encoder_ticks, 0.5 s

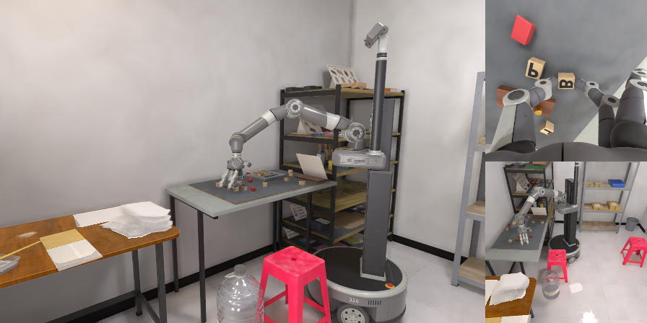R joints -17 63 11 62 -26 63 -69, 713 296 47, 1 6 -100, 19 98 6, 29, tips 0 -27 175, 30 118 163, 0 25 178, -30 118 162. Torso joints 742. Base. Camera 27 1887 491, 37 -91 -17, -93 -37 -1
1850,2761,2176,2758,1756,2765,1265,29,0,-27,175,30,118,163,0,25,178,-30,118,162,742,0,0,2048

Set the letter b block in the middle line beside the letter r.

1915,2625,2136,2934,1819,2701,1421,14,0,-24,175,30,116,164,0,21,177,-30,109,168,742,0,0,2048
